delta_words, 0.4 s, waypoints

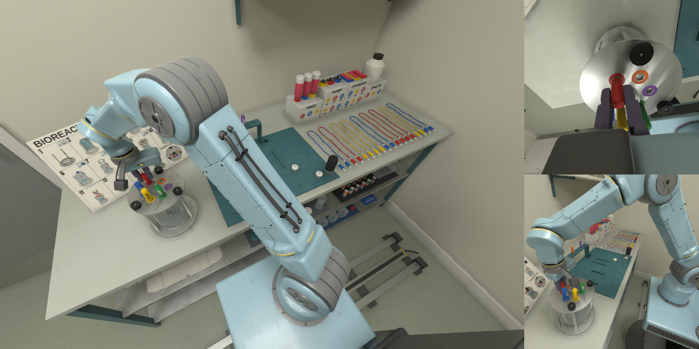R -369 500 395, 0 100 1, 91 -1 41, 15. Base. Camera 710, 0 78 63, 100 0 0

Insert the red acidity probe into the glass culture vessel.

R down 2 tipaway 0 open 15 B500500500
